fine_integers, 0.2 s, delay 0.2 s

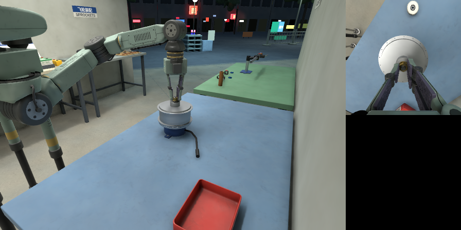R 662 287 972, 0 0 -100, 90 43 0, 18. Base. Camera 851 -433 1234, -24 87 -43, 96 26 0
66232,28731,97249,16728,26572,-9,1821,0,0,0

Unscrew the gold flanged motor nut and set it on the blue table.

66183,28775,97259,7807,30434,-14,42,-1,4,0
